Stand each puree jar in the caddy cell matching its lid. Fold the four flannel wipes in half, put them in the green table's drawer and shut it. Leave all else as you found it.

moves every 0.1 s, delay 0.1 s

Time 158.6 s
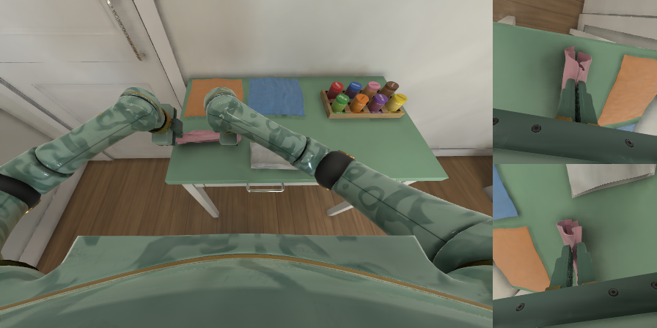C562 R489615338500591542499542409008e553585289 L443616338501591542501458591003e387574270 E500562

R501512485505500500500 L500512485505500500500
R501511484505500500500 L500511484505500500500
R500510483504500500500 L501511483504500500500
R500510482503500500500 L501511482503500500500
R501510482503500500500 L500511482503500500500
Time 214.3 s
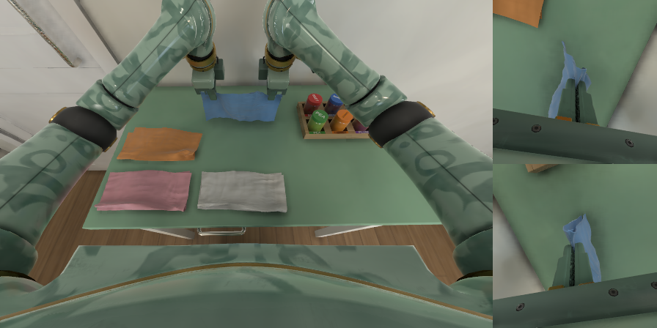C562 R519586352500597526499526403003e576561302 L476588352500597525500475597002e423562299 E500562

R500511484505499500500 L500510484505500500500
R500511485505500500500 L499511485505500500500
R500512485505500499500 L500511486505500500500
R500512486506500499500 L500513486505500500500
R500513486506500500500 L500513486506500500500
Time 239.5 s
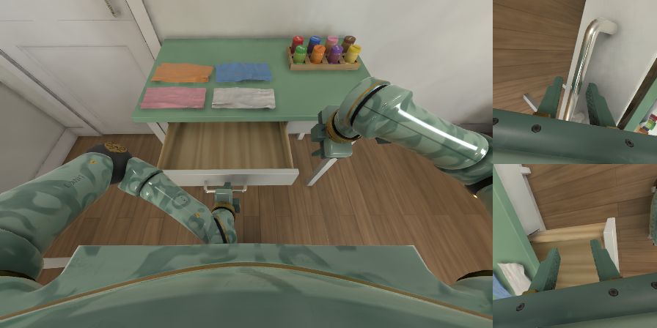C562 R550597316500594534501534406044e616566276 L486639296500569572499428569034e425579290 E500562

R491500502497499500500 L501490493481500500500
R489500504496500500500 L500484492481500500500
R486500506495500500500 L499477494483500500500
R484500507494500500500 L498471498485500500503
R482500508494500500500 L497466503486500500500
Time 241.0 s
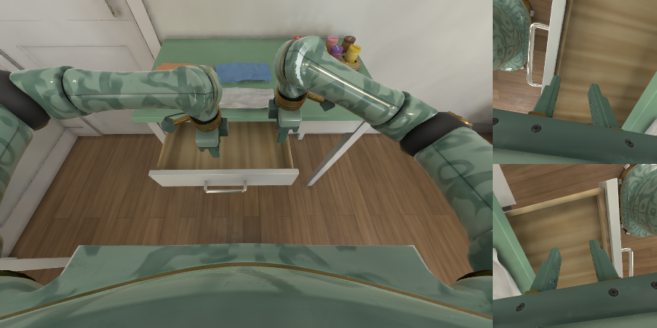C562 R525599327500600504502504400041e590562297 L479604319500600506498494600040e408544299 E500562

R490501504497500500500 L495490526495500500500
L497494514
R498500500 L499498505
L500500500500500500500
hold
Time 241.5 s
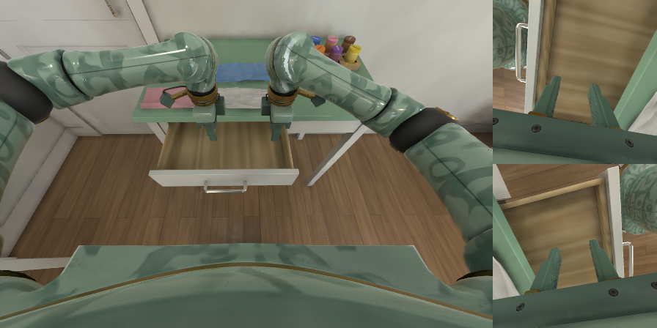C562 R522599329500600500502500400041e585562299 L477601329500600500499500600040e410542300 E500562

hold
R500499499
B501500500
B503500500
B506500500
B508500500
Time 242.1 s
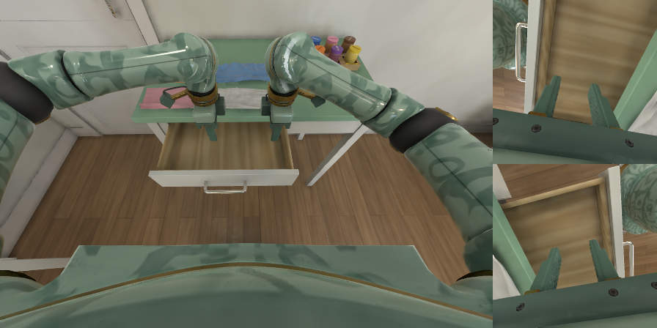C562 R521599329500600500502500400041e585562299 L477601329500600499499501600040e410542300 E500562

B511500500
L500499500 B513500500
B516500500
B518500500
B520500500
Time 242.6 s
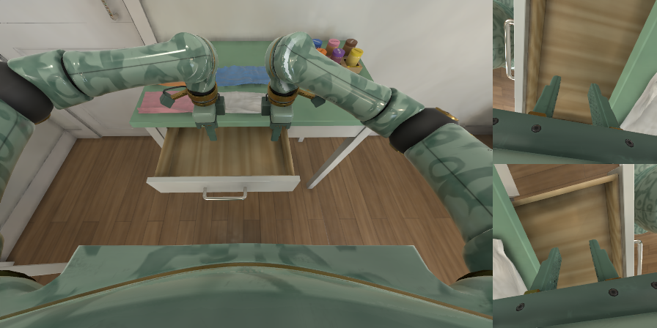C562 R522599329500600500502500400041e585562298 L477601329500600499499501600040e410542300 E500562

B521501500
B522501499
B523500499
B524500500
B525500500
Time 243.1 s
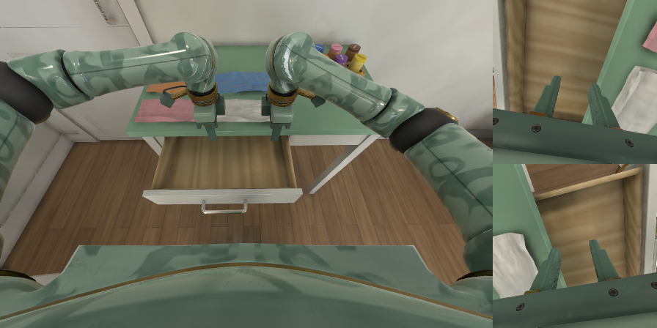C562 R522599329500600500502500400041e585562298 L477601329500600499499501600040e410542299 E500562

B524500500
B524500500
B524500500
B524501500
B523501500
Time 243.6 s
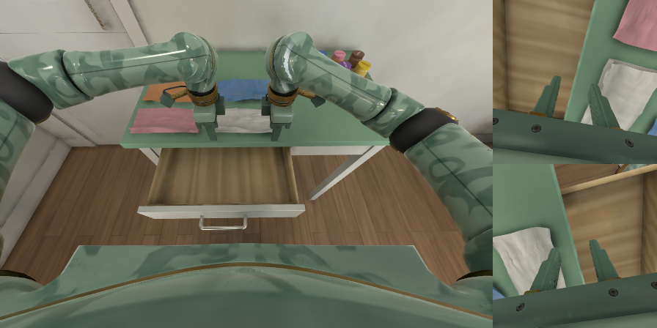C562 R521599329500600500502500400041e585562298 L477601329500600499499501600040e410542299 E500562

B521500500
B519500500
B518500500
B516500499
B514500500
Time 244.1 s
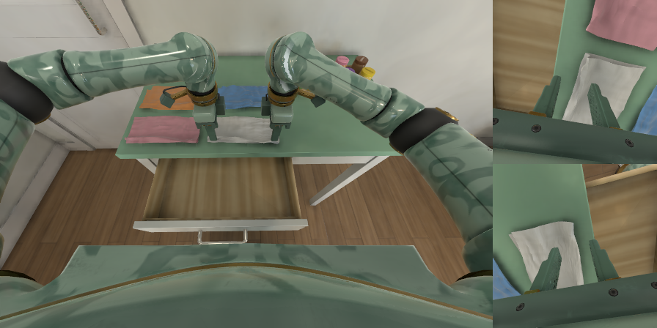C562 R521599329500600500502500400041e585562299 L477601329500600499499501600040e410542300 E500562

B511500500
B509500500
B507500500
hold
hold
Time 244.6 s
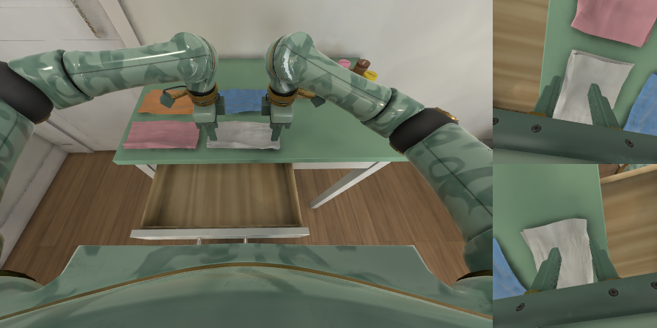C562 R521599329500600500502500400041e585562298 L477601329500600499499501600040e410542300 E500562

hold
hold
hold
R500504498 L500504499
R499508496501501500500 L500508497501501500500
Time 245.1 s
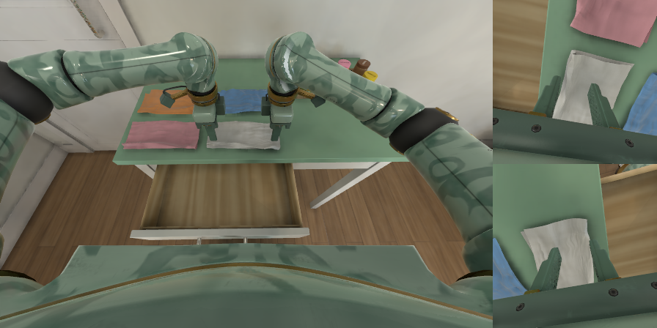C562 R521599329500600500502500400041e585562299 L477601329500600499499501600040e410542300 E500562

R498514494502502500500 L501514495503502500500
R498518494503502500500 L501518495503502500500
R498521493503502500500 L501520495503502500500
R498520493503502500500 L501519495503502500500
R499516495 L501516497
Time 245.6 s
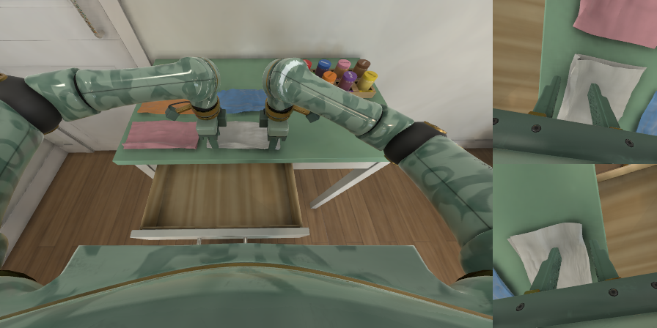C562 R521608326500600504498504400041e586568296 L477609326500600504502496600040e409547299 E500562

R499511497 L500512498501500500500
R500506499 L500506499501500500500
hold
hold
R500502500 L500502500
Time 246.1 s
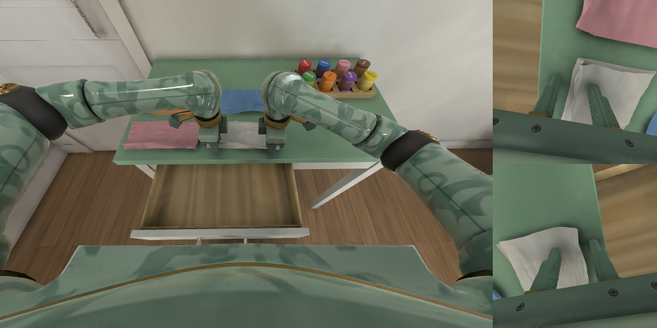C562 R520612325500600505498505400041e586572294 L477614326500600505502495600040e409550299 E500562

R500504500e498507496 L500504500
R500505499 L500505500
R500504499 L500504500
hold
R500501500
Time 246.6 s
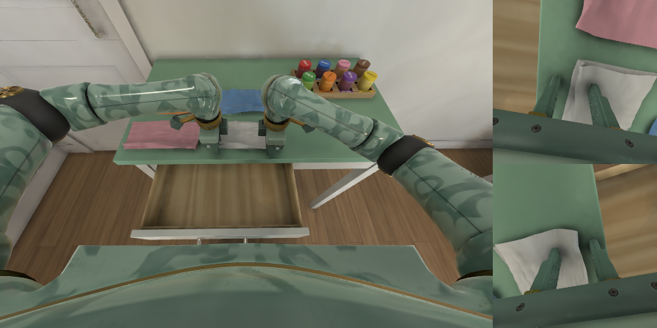C562 R520614325500600505498505400041e585574293 L477615326500600505502495600040e409552298 E500562

hold
hold
L500502499
L500503499
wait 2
R500501501500500500493 L500503501500500500495
R500501503500500500486 L500503503500500500488
R500501504 L500503505
R500500504501500500490 L500503505501500500492
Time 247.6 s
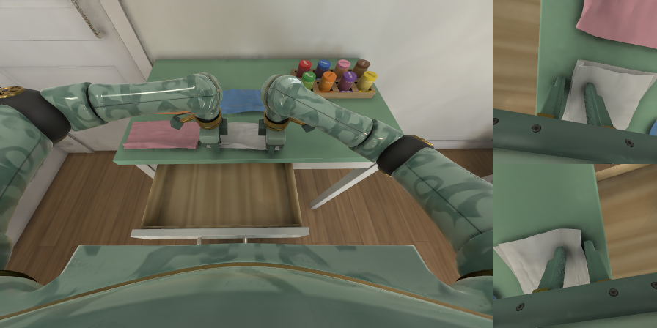C562 R520614326500600505498505400027e585574293 L477616327500600505503495600028e410552299 E500562

R500500504501500500490 L500503505
R500501504500500500496 L500503504500500500490
R500501504 L500503505500500500490
R500501505500500500494 L499503506500500500497
R500501505 L499503506
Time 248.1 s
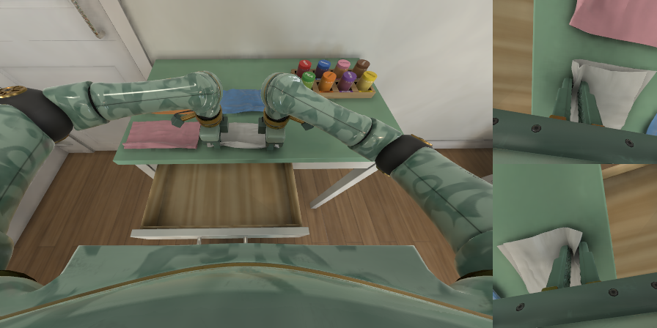C562 R520614328500600505498505400013e584574293 L478616328500600505503495600010e410552299 E500562

R501501505 L499503505500499500495
R501501505 L499503505
R501501505 L499504505
hold
hold
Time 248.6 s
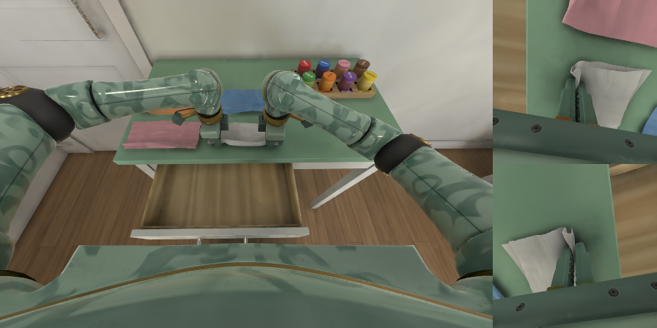C562 R520614329500600505498505400005e583574294 L478616330501600505502495600002e411552299 E500562

R500501501500500500495
hold
hold
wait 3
R500498502 L499500503
R500494502 L499496503
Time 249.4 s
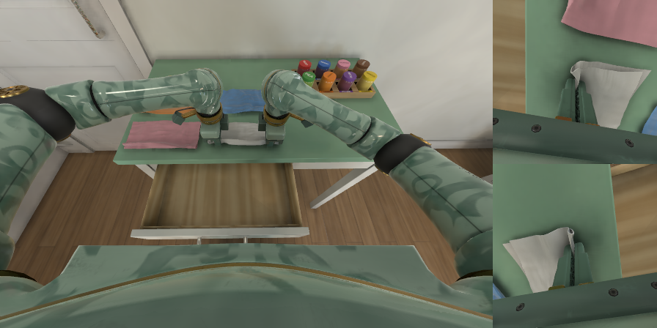C562 R520614330500600505498505400002e583574294 L478616330500600505502495600002e411552300 E500562

R500488502500499499500 L499489503501499500500
R500483501 L500483501501498501500
R500481501500498500500 L500481500
R500481501 L500482499500498500500
R499481499500499500500 L499481499501498500500
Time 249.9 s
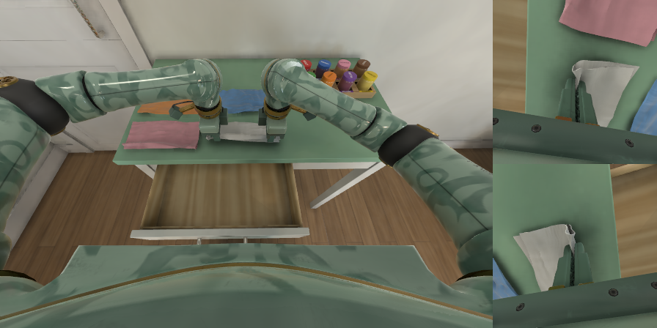C562 R520608330500600505500505400002e584569296 L478610331500600506500494600002e411548300 E500562

R498479497501499499500 L498479498502499500500
R497477496503499499500 L497478495503500500500
R496477495504500500500e501487506 L496477494503500500500
R496478494503500500500 L496477493503500501500
R495478493503500500500 L496478492503500501500
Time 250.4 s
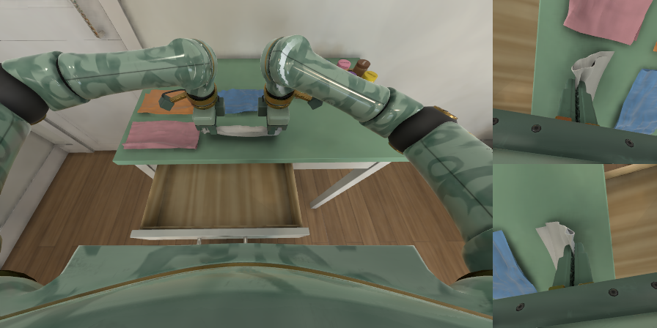C562 R519597329501600509501509400002e585561300 L476599330500600510499490600002e408541300 E500562

R493480490503500500500 L493480489504500500500
R489483485504500500500 L489484484504500500500
R485490480503500500500 L485490478503500500500
R482496476503500500500 L483497474502500500500
R481500474e487497504 L482501472502500500500
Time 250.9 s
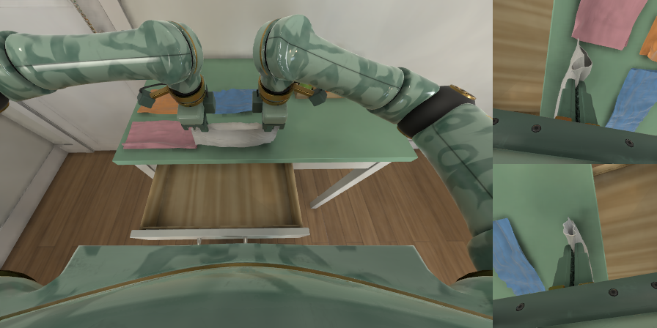C562 R515588323501599515501515401002e583552303 L472590323500599516499484599002e402534297 E500562

R481500474502500500500e485498504 L482501472502500500500
R482501474502500500500 L482501472502500501500
R482500475503500500500 L482501473502500501500
R485500480 L485501479
R489500485501499501500 L489500484501500500500
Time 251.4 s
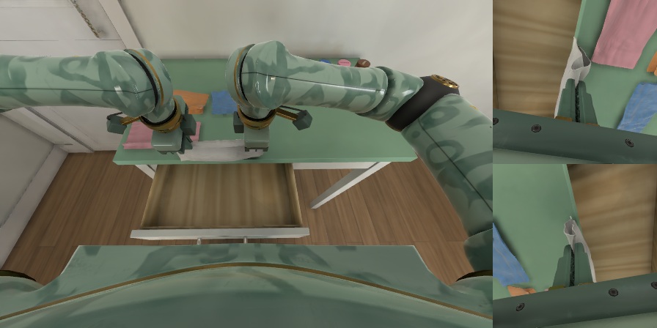C562 R505588309501598520501520402002e575550305 L463590309499598521499479598002e391533289 E500562

R495500492 L495500491
R499500497500500500500
hold
hold
hold
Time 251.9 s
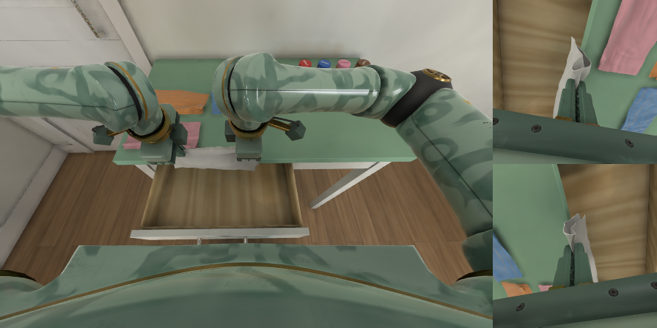C562 R502589305501598520501520402002e572549306 L460590304499598521499479598002e388533286 E500562

hold
hold
hold
hold
hold
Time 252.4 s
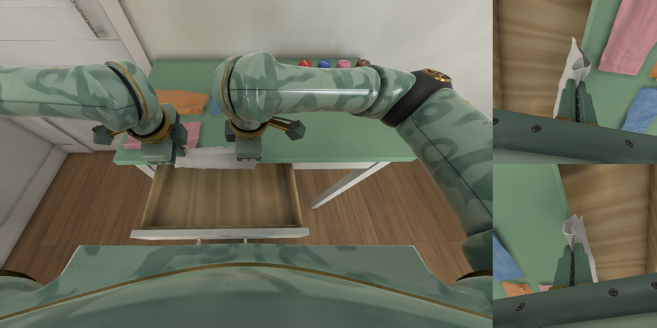C562 R502589305501598520501520402002e572549306 L460590305499598521499479598002e388533286 E500562

hold
hold
hold
hold
hold
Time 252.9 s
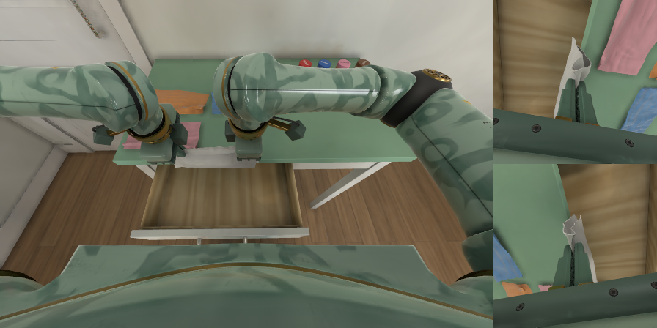C562 R502589305501598520501520402002e572549306 L460590305499598521499479598002e388533286 E500562

hold
hold
R500501499 L500501500
R500506499501500500500 L500506500
R500513499 L499513500501500500500
R500522500501500500500e501525494 L499521500
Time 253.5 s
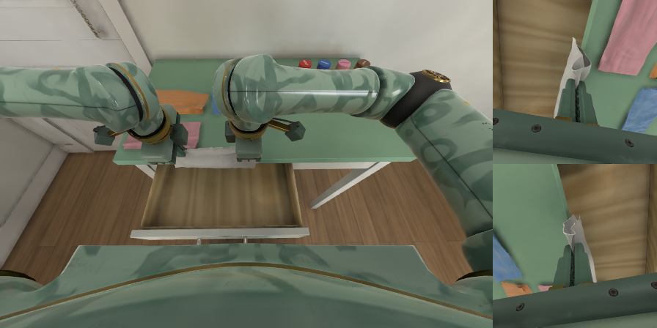C562 R502589305501598520501520402002e572549306 L460591305499598521499479598002e388534286 E500562

R500529500502500501500 L500528500501499500500
R500532500 L500531500501499500500
R500531500502499500500 L500531500502500500500
R500532499502499500500 L500531500
R500532499e503532483 L500531500
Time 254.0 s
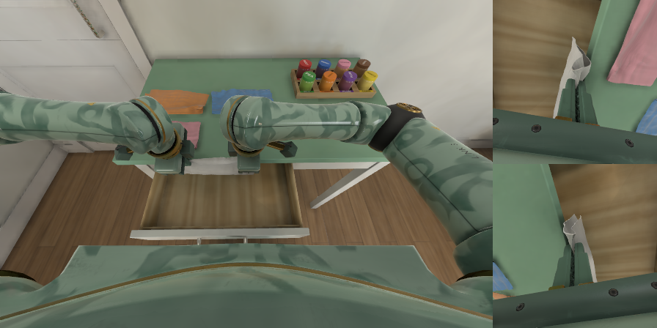C562 R502604306500597523501523403002e573563301 L460605305499597523498477597002e388544286 E500562

R501529501e503529483 L500528501501500500500
R501525501501500500500e502523485 L500525501
R500523500 L500523500e501518495
R500522498 L500522498
R500520494 L500519494
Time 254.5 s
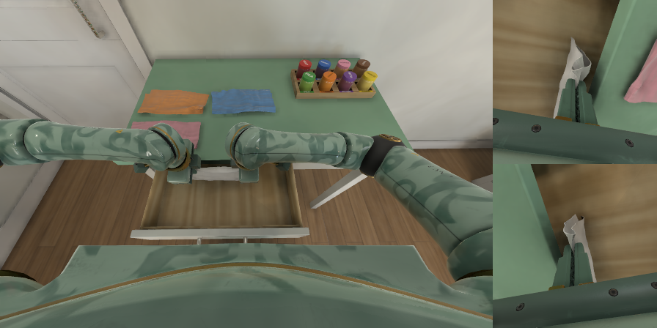C562 R502619306500597524502524403002e574577294 L460620305499597524499476597002e389554284 E500562

R500517490499500500500 L500517490499500500500
R500516486 L500516486
R500515485499500500500 L500515486499500499500
R500515485499500500500 L500515485499500499500
R501514485 L500515485499500500500
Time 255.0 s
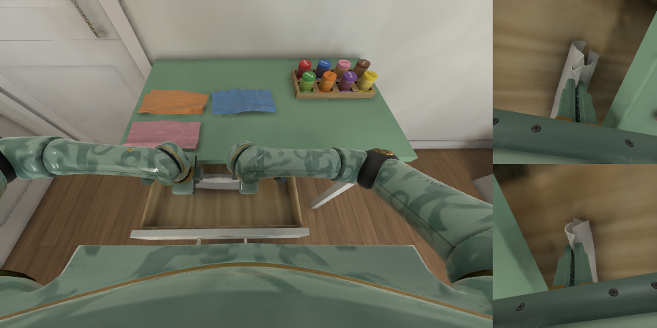C562 R502628301500597523502523403002e575583289 L460629300500597523498477597002e389560281 E500562

R501514485498500500500 L501514485498500500500
R500513485 L501513485
R500511485498500500500 L500511485498500500500
R500509485498500500500 L500510484498500500500
R501509485497500500500 L500508486497500500500
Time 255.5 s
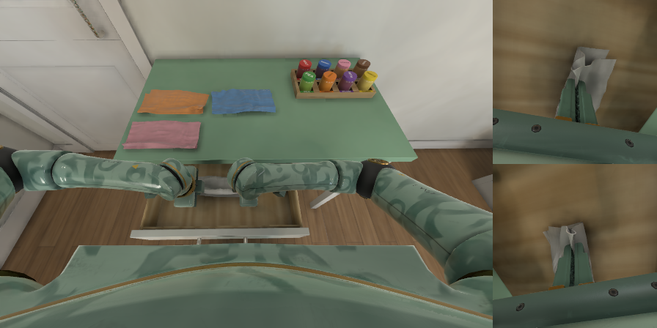C562 R502635293500598520502520402002e575587285 L460637293500598520498480598002e389565278 E500562

R500509485497500500500 L500508486
R500508485497500500500 L500508486497500500500
R500508485 L500508485
R501506488498500500500 L500507488498500500500
R500504492 L500505491
